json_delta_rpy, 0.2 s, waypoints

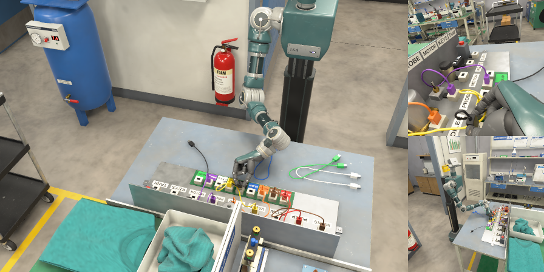R 638 -105 864, 71 -1 -70, -4 -100 -2, 5, tips 14 32 124, 16 60 125, 7 45 62, -10 43 56, -22 42 51. Base. Camera 1566 137 2003, -68 -28 -68, -33 94 -5

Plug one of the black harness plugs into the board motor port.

{"arm": {"position": {"x": 0.1, "y": -0.5, "z": -5.0}, "rotation": {"roll": -0.2, "pitch": 0.0, "yaw": 0.1}, "grip": 0.00, "thumb": {"thumb_x": 2.1, "thumb_y": 16.1, "thumb_z": -4.8}, "index": {"index_x": 3.1, "index_y": -15.2, "index_z": -6.0}, "middle": {"middle_x": 0.0, "middle_y": 0.0, "middle_z": -0.1}, "ring": {"ring_x": -0.2, "ring_y": -0.3, "ring_z": 1.0}, "little": {"little_x": -0.1, "little_y": -0.1, "little_z": 0.4}}, "base": {"forward": -0.1, "left": 0.4, "turn_left": 0.0}}
